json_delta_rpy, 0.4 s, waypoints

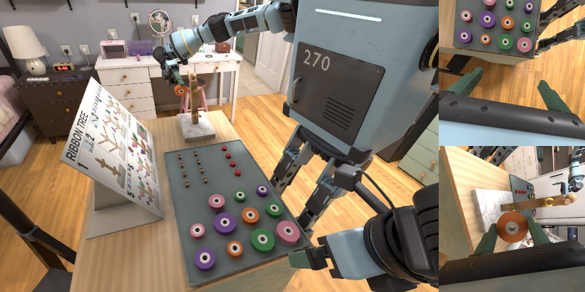R 356 -504 136, -9 90 -44, 1 44 90, 57. L 395 316 191, -9 -36 -93, -97 26 0, 110. Base. Camera 637 368 530, -39 -68 -62, -88 47 4

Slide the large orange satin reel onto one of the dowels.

{"right": {"position": {"x": -26.5, "y": 14.0, "z": -6.0}, "rotation": {"roll": 0.0, "pitch": 0.0, "yaw": -0.1}, "grip": 0.43}, "left": {"position": {"x": 0.4, "y": -0.4, "z": 0.7}}, "base": {"forward": -0.6, "left": 0.3, "turn_left": 0.0}}
